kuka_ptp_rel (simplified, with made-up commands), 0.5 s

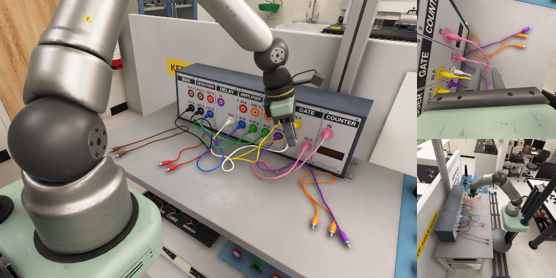R joints -30 41 -56 117 33 28 30, 502 -187 963, 12 -35 -93, -95 -31 0, 24. Torso joints 571. Base. Camera -78 -336 1306, 69 50 -53, 59 -81 1

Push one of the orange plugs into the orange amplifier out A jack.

PTP_REL {A1 3.22, A2 16.02, A3 -9.68, A4 -7.56, A5 7.30, A6 20.57, A7 34.82}
